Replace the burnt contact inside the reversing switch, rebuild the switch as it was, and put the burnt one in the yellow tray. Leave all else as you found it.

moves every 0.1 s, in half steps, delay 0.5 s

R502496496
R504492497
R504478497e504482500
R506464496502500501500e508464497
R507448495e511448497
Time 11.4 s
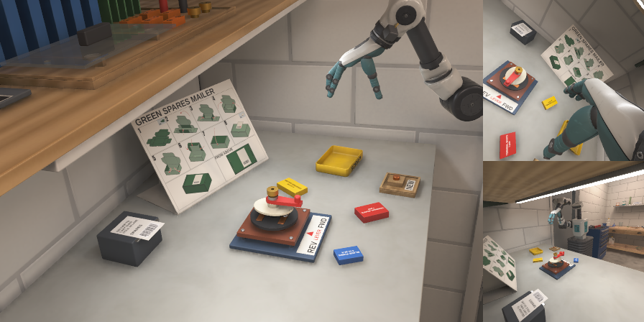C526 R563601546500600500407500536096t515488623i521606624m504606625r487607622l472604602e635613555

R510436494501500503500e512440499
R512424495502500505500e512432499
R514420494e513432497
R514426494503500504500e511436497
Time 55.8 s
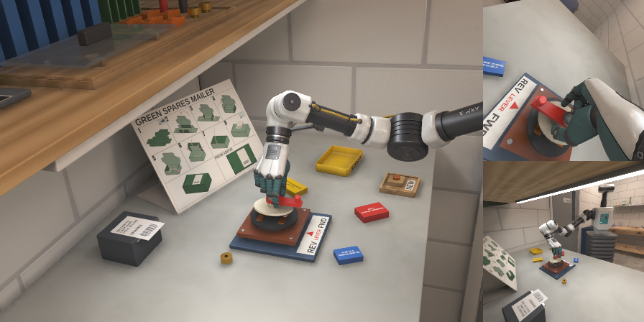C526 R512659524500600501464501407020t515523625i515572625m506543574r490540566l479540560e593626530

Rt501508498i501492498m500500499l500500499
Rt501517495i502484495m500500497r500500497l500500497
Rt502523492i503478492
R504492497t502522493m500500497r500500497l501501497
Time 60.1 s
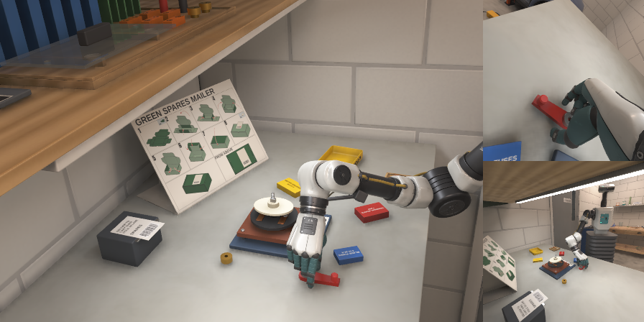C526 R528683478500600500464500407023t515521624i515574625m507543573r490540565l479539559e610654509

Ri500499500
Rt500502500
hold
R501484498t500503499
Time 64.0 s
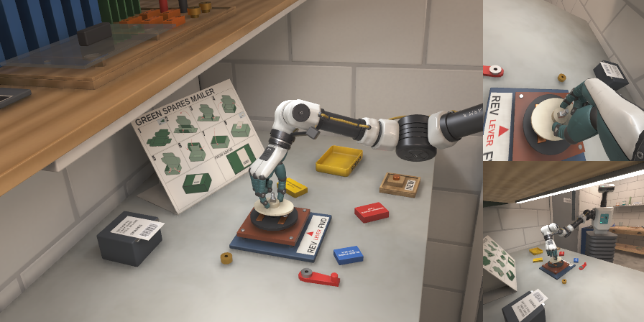C526 R508662526508599489419500441014t515526624i516567625m506543574r490540566l479539560e600629534

R503472499m500500497r500500497l500500497
R503456499m500500497r500500497
R503442499m500500497r500500497l500500498
R504436497m500500497r500500497l500501498
R510442503500496500500
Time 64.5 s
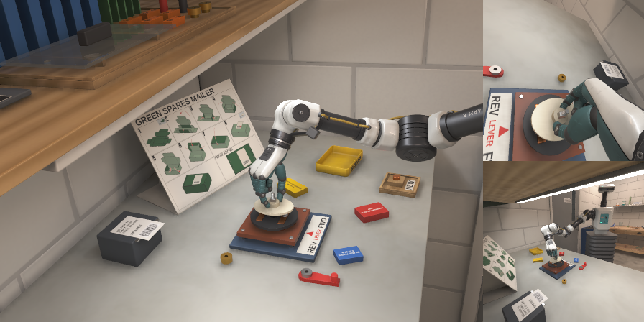C526 R508661526508599489419500441013t515527624i516566625m506543570r490540562l479539556e600629534

R520456513500490500500m500501497r500501498l500501498
R540478527500482500500
R559504542500472500500
R576528557500462500500t502516496m500501499r499501499l500501499
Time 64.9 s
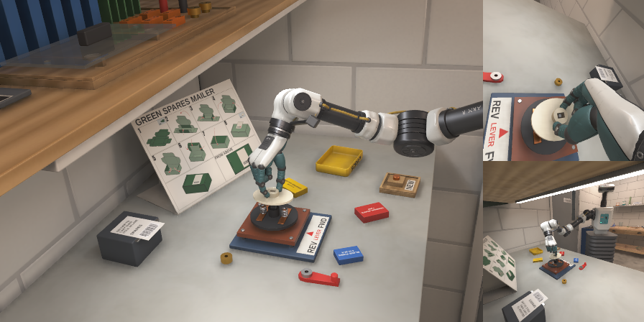C526 R508650526508599489419500441013t515527624i516566625m506543566r490540559l479540553e598626535

R588548565500458500500
R591562567500456500500
R590572565500456500500r500502499
R582574558498458499500
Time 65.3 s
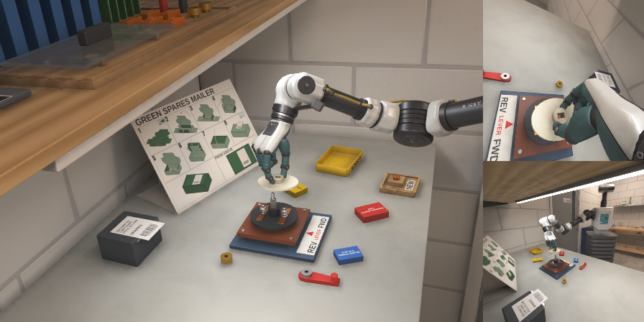C526 R517648533510599490430500429013t515527624i516566625m506544563r491541557l478541552e603620543

R575574552501462498500
R561570543500468500500
R547562531500476500500
R533552519500484500500
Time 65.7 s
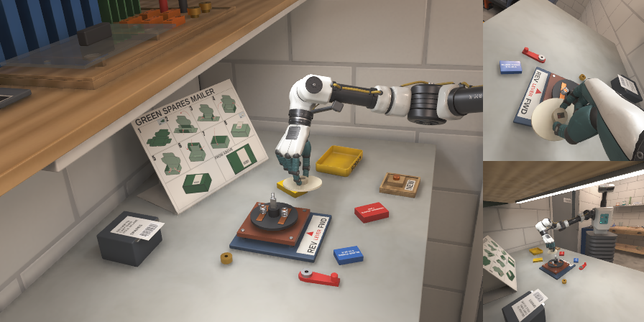C526 R535662547512599494455500411014t515527624i516566625m506545563r490543556l478542551e614614553

R518542509
R508526502
R504510497
hold
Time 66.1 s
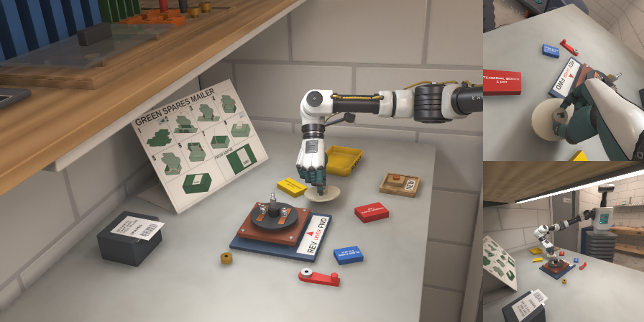C526 R546677556513599496474499403014t515527624i516566625m506545563r490543556l478542551e616616553

hold
Rt501508498i501492498
Rt501500500i500500501
Rt500498500i500502500
